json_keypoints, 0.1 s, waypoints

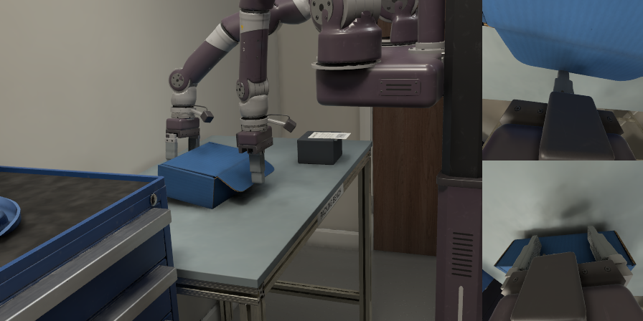R 595 -27 846, 2 14 -99, -1 -99 -14, 94. L 346 20 838, -1 0 -100, 0 -100 0, 0. Base. Camera -290 1282 1266, 46 -85 -26, -89 -46 -6
{"right": {"points": [593.0, -43.6, 964.4, 595.6, 29.6, 853.5, 594.8, -83.3, 837.6]}, "left": {"points": [346.9, 19.1, 958.0, 345.7, 9.7, 837.9, 345.7, 29.6, 838.0]}, "base": [0.0, 0.0, 0.000]}

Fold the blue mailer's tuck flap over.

{"right": {"points": [591.8, -43.4, 964.3, 593.2, 30.0, 853.5, 592.3, -82.9, 837.5]}, "left": {"points": [345.2, 18.7, 928.0, 344.6, 8.5, 808.1, 344.4, 28.5, 808.0]}, "base": [0.3, 0.0, 0.000]}
